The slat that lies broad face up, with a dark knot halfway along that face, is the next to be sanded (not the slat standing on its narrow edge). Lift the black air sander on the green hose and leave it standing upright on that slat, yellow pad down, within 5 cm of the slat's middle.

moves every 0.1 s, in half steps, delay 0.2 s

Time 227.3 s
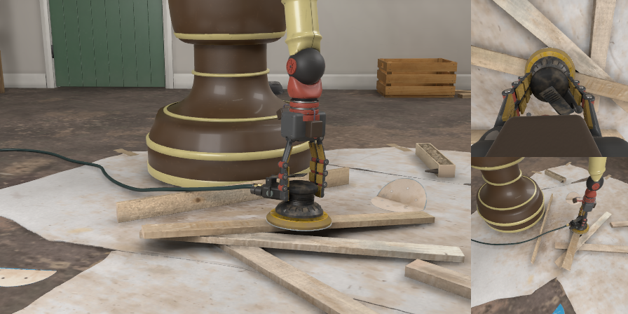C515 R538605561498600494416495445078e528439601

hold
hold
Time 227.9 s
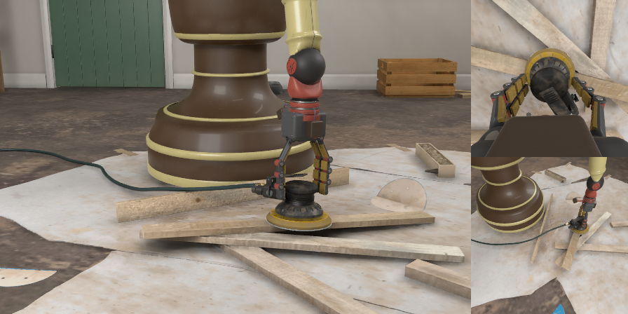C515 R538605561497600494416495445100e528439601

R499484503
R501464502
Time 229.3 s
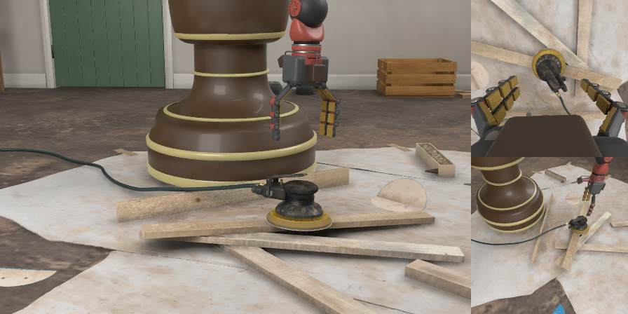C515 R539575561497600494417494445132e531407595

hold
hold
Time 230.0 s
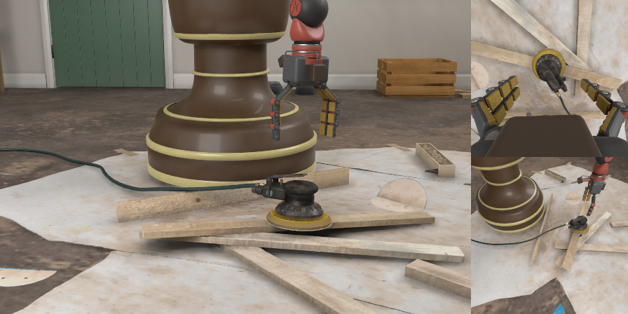C515 R539575561497600494417494445132e531407595

done
